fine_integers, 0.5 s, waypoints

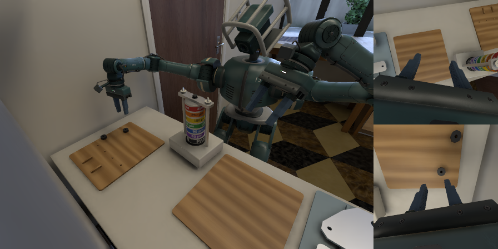R 455 -480 143, 9 1 -100, 3 -100 0, 38. L 492 128 321, 47 -34 -81, -59 -81 0, 63. Base. Camera 914 168 573, -69 -43 -59, -50 86 -4
45476,-47964,14325,-31327,-483,-1471,3787,49199,12830,32120,26841,-8791,8592,6339,0,0,0

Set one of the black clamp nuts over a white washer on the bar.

45592,-49767,5152,-31330,-2604,-51,3787,49170,12809,32105,26841,-8792,8588,6339,2,-1,0
